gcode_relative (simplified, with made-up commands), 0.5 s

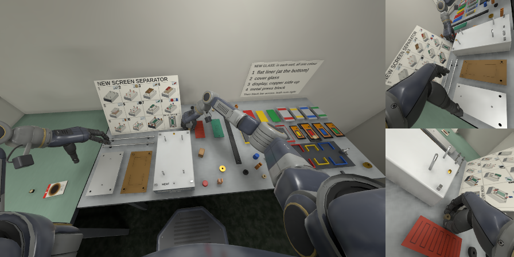R 584 -33 16, 0 0 -100, 1 100 0, 12, tips 15 31 124, 24 57 126, 6 58 125, -10 40 66, -21 39 60. L 391 360 173, 0 0 -100, -64 77 0, 96, tips 15 12 123, 21 -106 124, 4 -106 125, -13 -107 122, -28 -104 102. Base. Head -6 52. Camera 109 -6 623, 62 -6 -79, -10 -99 0

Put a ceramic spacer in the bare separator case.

T1 G91 G1 X-8.4 Y3.0 Z28.7 A0.0 B0.0 C0.0 S0.0
T1 M100 (thumb) 0.4 6.4 -1.0
T1 M100 (index) -0.5 -2.8 -0.8
T1 M100 (middle) 0.0 -2.5 -0.7
T1 M100 (ring) 0.1 0.0 -4.6
T1 M100 (little) 0.6 0.5 -3.6
